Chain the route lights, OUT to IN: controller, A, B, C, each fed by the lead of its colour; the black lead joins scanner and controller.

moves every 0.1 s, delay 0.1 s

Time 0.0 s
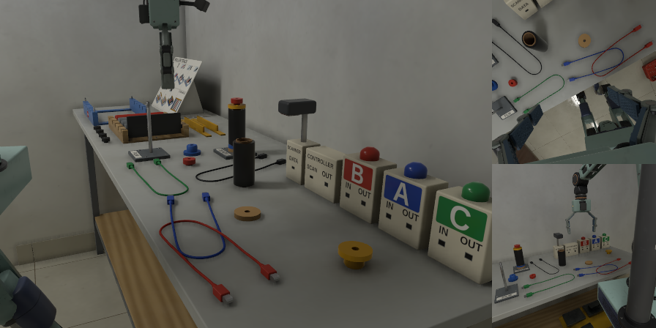C517 R458530489500600500519500402138e385438445

hold
B502497500
B508491500
B516483500
B522476500
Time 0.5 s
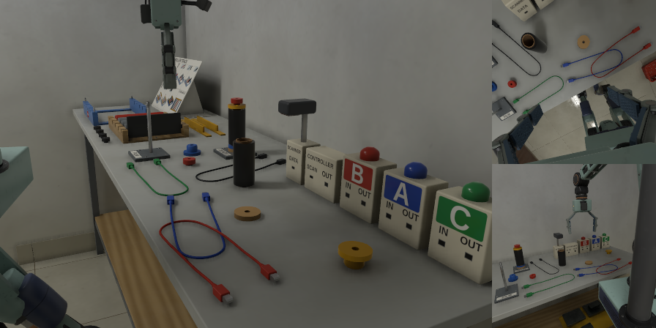C517 R460530487500600500519500402138e386438444

B525472500
B525472500
B523475500
B518480500
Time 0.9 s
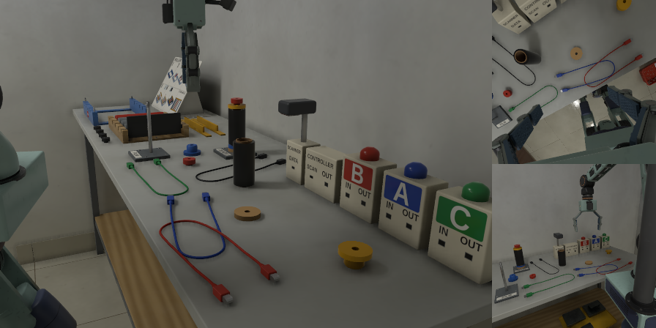C517 R473530477500600500519500402138e399438435

B511488500
hold
hold
hold
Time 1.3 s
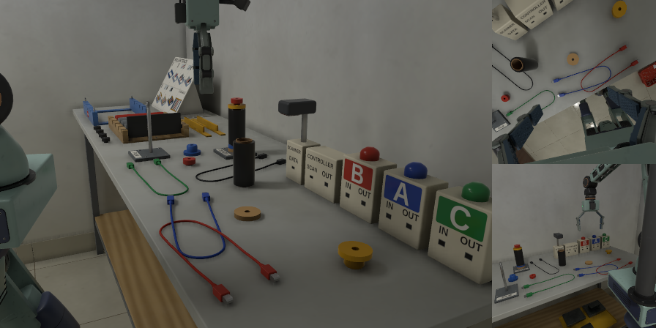C517 R478530474500600500519500402138e405438430

hold
hold
hold
R507507504500494498460
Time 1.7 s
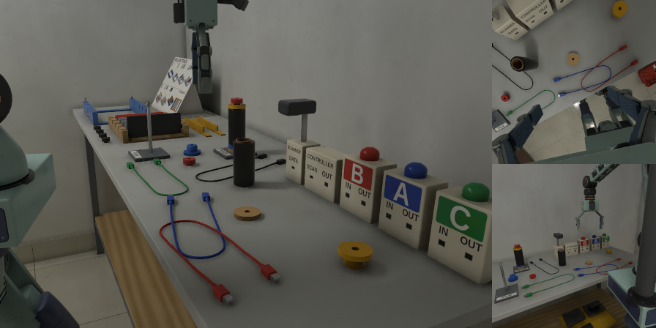C517 R478530474500600500519500402138e405438430

R516515509501487497460
R521522513502480496460
R522524514503476494460
R518525514503475493460
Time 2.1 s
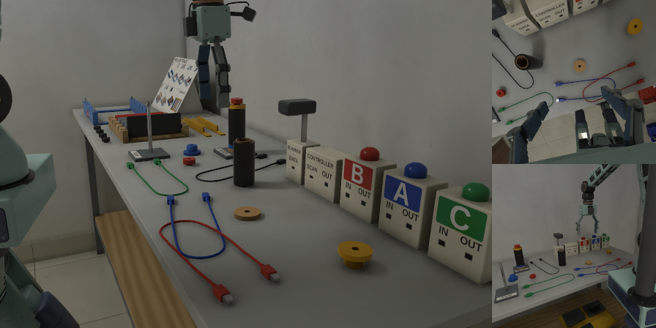C517 R486538479506600504545501411104e411439434

R514525514504474494460
R510525514505474494460
R505525514505474495460
R498525513505474495470
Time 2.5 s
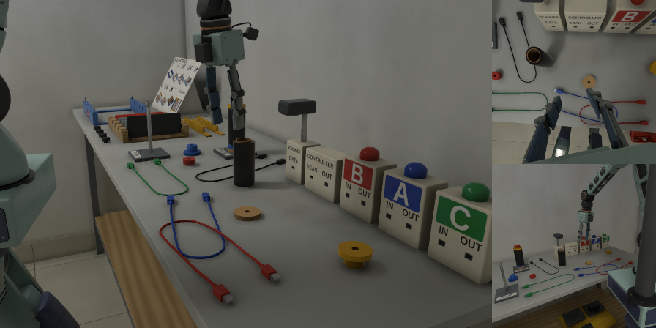C517 R491548484511599512573501431053e415440435

R493524513506474496500
R488522512507474497500
R485522511507473497500
R483523510507474498500
